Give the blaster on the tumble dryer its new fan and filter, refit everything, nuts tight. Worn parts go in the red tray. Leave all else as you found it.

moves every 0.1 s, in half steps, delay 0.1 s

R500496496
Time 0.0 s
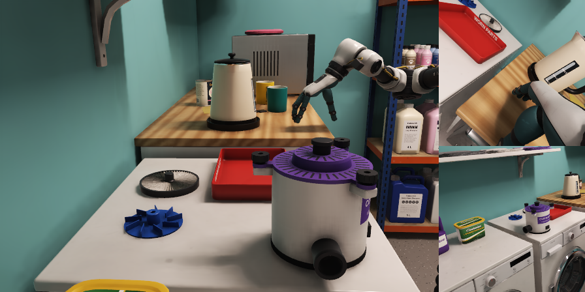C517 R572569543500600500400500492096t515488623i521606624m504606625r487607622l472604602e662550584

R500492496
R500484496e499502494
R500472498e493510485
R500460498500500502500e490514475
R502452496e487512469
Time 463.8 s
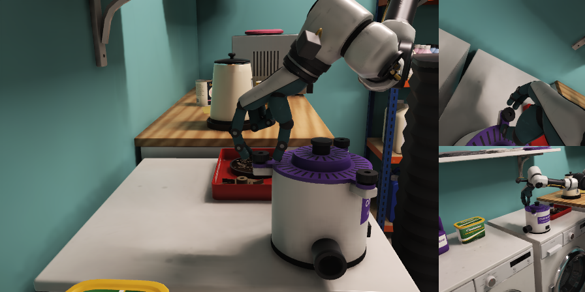C517 R514549398501600500403501522039t515520624i523575625m506573625r490541559l478540554e584523455

R500496502500376500500i500499500
R502496502500374500500i500499500r500499505l501499504
R502496500498374502500r500500502l500500502
R504496500498374500500r500500502l500500502
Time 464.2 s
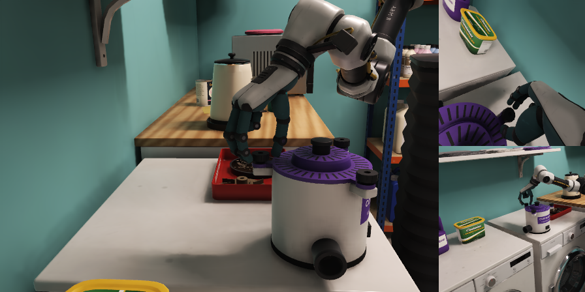C517 R514549398500600501418500443038t515520625i523574625m506573625r490540565l479539559e577530473

R504496500498376500500
R502496500498380500500
R502496502498384498500t500506500i500496500m500495500
R502494502498390498500
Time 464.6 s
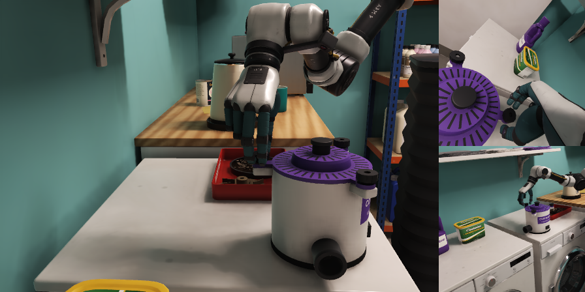C517 R514550398499600501483500401036t515521625i523573625m506572625r490540566l478539560e564523482

R502494500500392498500t500505500i500496500m500495500
R502496500500402498500t500505500i500496500m500495500
R502494500498412498500t500505500i500496500m500495500
R504494500498438500500t499500500i500496500m500495500
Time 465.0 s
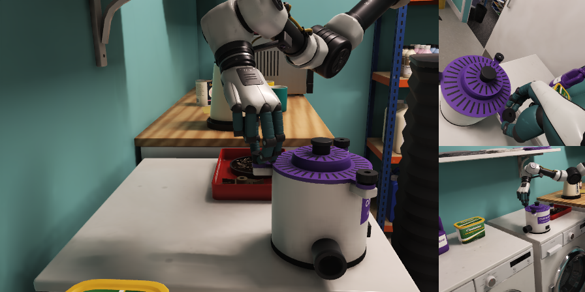C517 R514550398500600501547500412024t516527625i523567625m506566625r490540566l478539560e558511471

R504494500498468500500i500496500m501500500
R506496503500490502500i500496500
Ri500496500
Rt500506498i500499499m499497499
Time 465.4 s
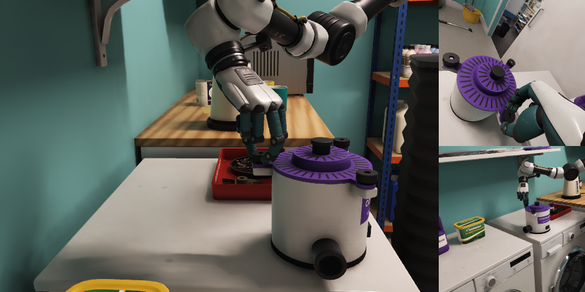C517 R514549398500600500559500420024t515525625i524563626m507566626r490540566l478539560e558507467

R502496502500508500500t501511497i500498499m499494498r500500497l501500498
R502496502500532500500t501512497i499497499
R502496502500560500500i499496499m500494498r500500497l501500497
R504496502500584500500r500500497
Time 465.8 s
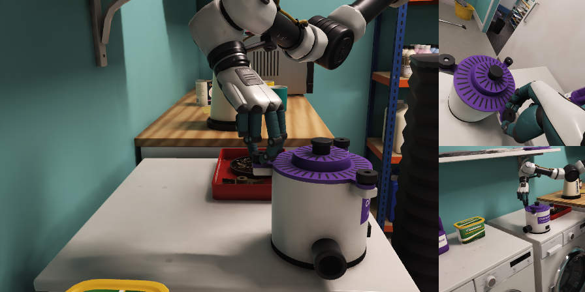C517 R514550398500600500543500410021t516528624i524564625m506564625r490540563l479539557e558512473

R504494502500596500500l501500497
R504496500500604500500t501511498i499495499r500500497
R504496500500610500500t502512497i499494498m500492497l500500498
R504496500500618500500t502514497i499493498m500491497r500501497l500500498
